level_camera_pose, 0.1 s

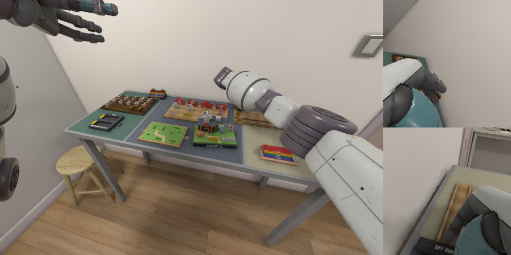R 303 426 770, 11 90 41, 97 0 -26, 14, tips 22 34 152, 23 82 154, 9 55 92. L -227 9 444, 72 21 66, 69 -33 -64, 119, tips 21 14 152, 30 -130 154, 6 -130 154. Base. Camera 455, 0 62 79, 100 0 0
R576607442511590541597500474014t500500500i500500500m500500500 L443502361572521566569467436119t500500500i500500500m500500500 B500500500

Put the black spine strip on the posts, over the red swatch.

R576607442511590541597500474011t500503500i500497500m500500499
